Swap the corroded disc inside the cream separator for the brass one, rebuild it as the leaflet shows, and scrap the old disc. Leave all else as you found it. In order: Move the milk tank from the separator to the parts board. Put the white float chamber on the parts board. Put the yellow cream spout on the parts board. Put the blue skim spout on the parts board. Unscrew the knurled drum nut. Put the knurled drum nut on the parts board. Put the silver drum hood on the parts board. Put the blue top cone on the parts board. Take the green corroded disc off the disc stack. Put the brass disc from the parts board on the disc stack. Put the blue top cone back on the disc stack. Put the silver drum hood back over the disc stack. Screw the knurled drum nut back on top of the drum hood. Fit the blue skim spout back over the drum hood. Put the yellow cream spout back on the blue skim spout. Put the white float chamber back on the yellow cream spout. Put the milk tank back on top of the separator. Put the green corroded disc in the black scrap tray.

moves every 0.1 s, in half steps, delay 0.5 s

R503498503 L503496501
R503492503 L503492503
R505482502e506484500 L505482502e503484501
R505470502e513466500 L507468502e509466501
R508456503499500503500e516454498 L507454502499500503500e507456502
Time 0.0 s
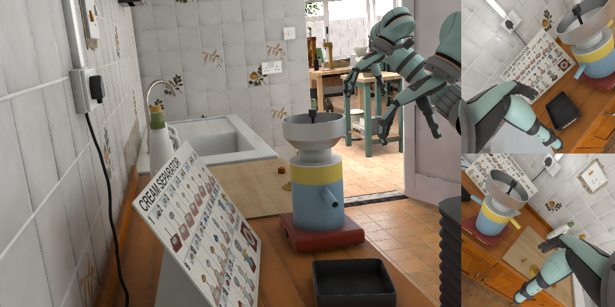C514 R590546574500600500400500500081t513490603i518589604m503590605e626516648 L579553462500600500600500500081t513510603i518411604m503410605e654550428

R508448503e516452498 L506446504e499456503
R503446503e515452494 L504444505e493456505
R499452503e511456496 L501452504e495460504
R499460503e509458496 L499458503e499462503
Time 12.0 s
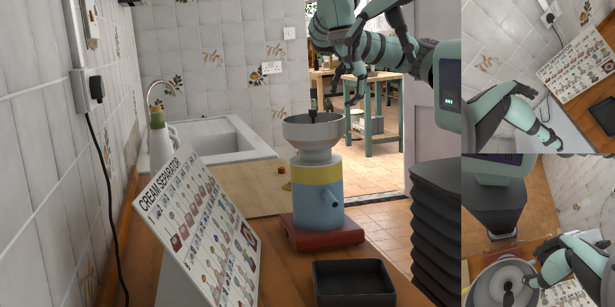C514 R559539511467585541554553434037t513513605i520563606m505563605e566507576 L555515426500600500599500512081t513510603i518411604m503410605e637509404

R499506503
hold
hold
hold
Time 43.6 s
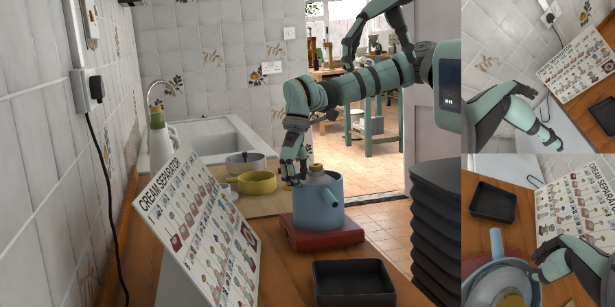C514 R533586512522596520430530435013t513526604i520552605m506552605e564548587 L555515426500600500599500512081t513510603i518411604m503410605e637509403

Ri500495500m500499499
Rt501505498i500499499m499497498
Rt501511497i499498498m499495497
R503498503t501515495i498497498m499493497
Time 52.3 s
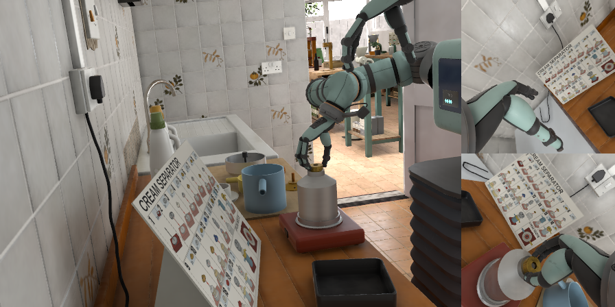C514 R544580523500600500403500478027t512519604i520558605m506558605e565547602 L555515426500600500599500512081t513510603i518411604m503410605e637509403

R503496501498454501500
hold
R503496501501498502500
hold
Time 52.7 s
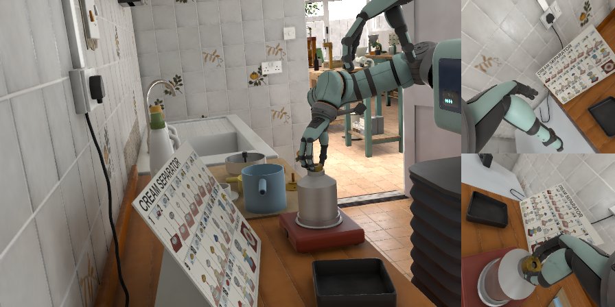C514 R544580523500600500426500433025t513520604i520558605m505557605e568553611 L555515426500600500599500512081t513510603i518411604m503410605e637509403

Rt500514497i499494499m500494498
R502496499t500505499i500498499m500498499
R502496499500498500500t500499500i500501500m500501500
R501498497500496500500t500499500i500502500
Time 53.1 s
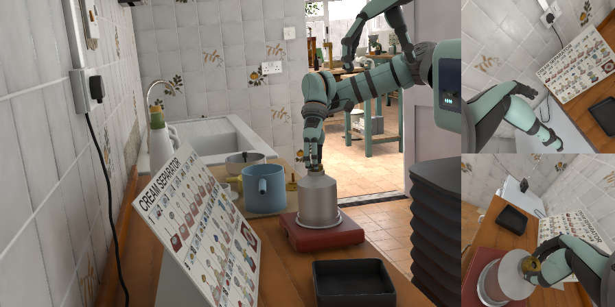C514 R544580523500600499453499412025t513520604i520558605m505557605e570555614 L555515426500600500599500512081t513510603i518411604m503410605e637509403

R500498494500494500500t500499500i500502500m500502500
R498498490500492500500t500499500i500503500m500503500
R495498487500490500500t500497499i500506500m500507500
R494498485500488500500t500493499i500511500m500512500
R492498484500488500500t500493499i500511500m500512500
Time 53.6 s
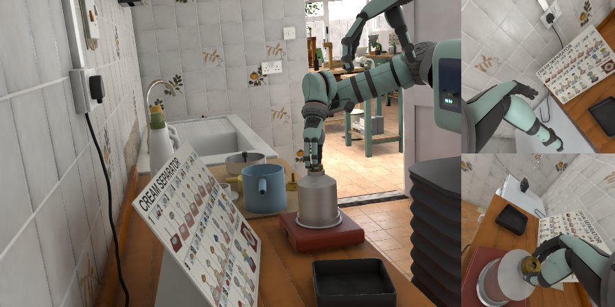C514 R544580523500600500454500411027t513518604i520558605m505558605e569555613 L555515426500600500599500512081t513510603i518411604m503410605e637509403

R485498489t499496500
R479498495
R479498491t497503500i500502500
R483498483t497506500
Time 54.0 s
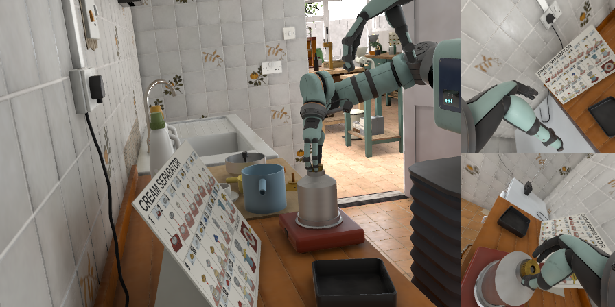C514 R544580521500600500459500409039t513510605i520561605m505561605e569555611 L555515426500600500599500512081t513510603i518411604m503410605e637509403

R491498476t499508500
R500496472t502509500
R514496474t504508500
R525496480t507507501
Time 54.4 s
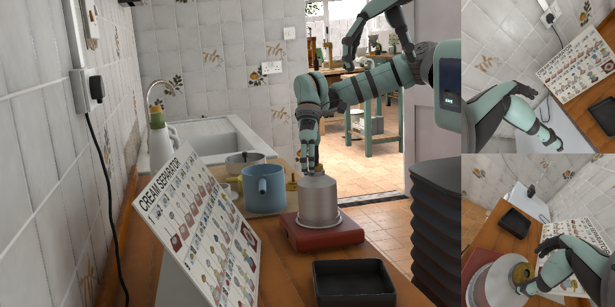C514 R541580518500600500464500407061t515498604i520572605m505572605e568555608 L555515426500600500599500512081t513510603i518411604m503410605e637509403

R531496491498500501500t509504501
R532496501t511500501
R529498515t510496501
R521500522t507493501
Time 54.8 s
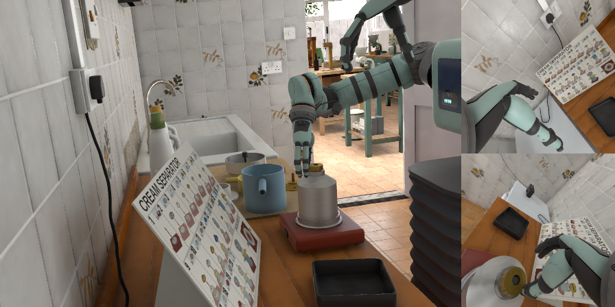C514 R537580515500600500464500407059t507501604i520573605m505573605e567554603 L555515426500600500599500512081t513510603i518411604m503410605e637509403

R511500528t503491501
R501498530t500490500
R491498527t497491500
R485498523t494493499
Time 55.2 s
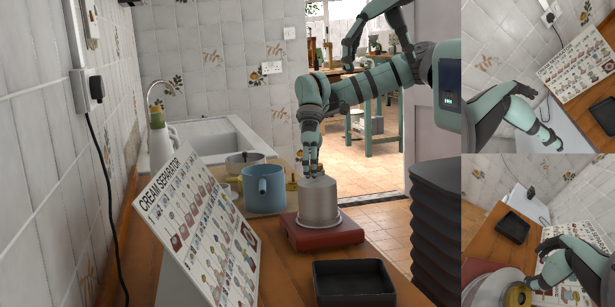C514 R542580511500600500465500406047t511514604i520573605m505573605e567554602 L555515425500600500599500512081t513510603i518411604m503410605e637509403

R480498514e502506499
R476498505t492499500
R476498494t491503500
R481498484t491506500
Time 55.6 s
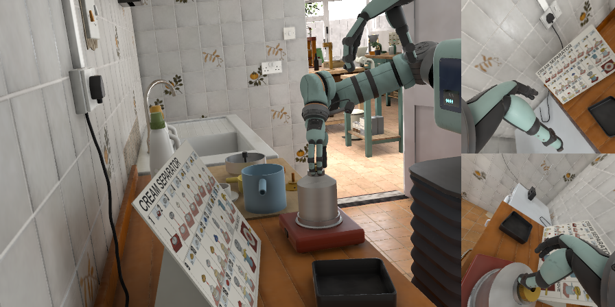C514 R545580515500600499464499407052t520508605i520573605m505573605e568555607 L556515426500600500599500512081t513510603i518411604m503410605e637509403

R489498476t493509500
R500496472t498510500
R512496476t502509500
R521496483t505508501
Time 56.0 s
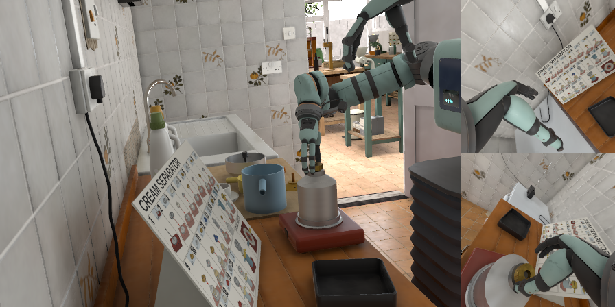C514 R541580518500600499464500407063t518498604i520573605m505573605e568555608 L556515426500600500599500512081t513510603i518411604m503410605e637509403

R529496491t508505501
R532496501t511501502
R530498512t512496502
R525498521t510491501
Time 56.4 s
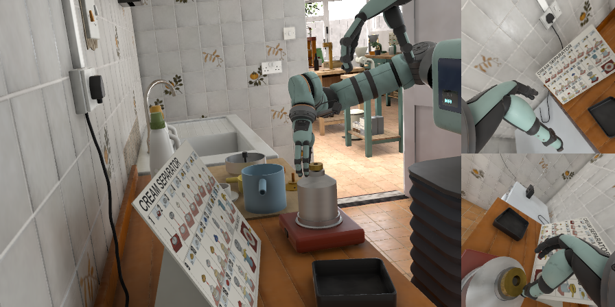C514 R538580514500600500465500406059t505502603i520573605m505573605e567554603 L555515426500600500599500512081t513510603i518411604m503410605e637509404

R512500527t507488500
R501500532t503487500
R492500529t499488500
R485498523t496490500
